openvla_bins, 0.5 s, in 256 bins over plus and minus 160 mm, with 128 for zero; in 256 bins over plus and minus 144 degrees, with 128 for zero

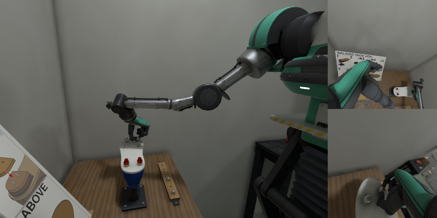R -122 147 749, -3 97 24, 64 -17 75, 5, tips 17 33 106, 18 61 108, 7 44 63, -10 41 57, -22 41 51. L -34 -202 186, -15 48 86, 86 -37 35, 96, tips 15 12 123, 21 -106 124, 4 -106 125, -13 -107 122, -28 -104 102. Base. Camera 494, 2 -97 -24

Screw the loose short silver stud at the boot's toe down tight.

128 128 129 129 102 121 28 127 123 130 127 134 130 128 127 130 128 128 129 128 128 129 128 128 128 128 128 128 255 128 128 128 128 128 128 128 128 128 128 128 128 128 128 128 128 128 128
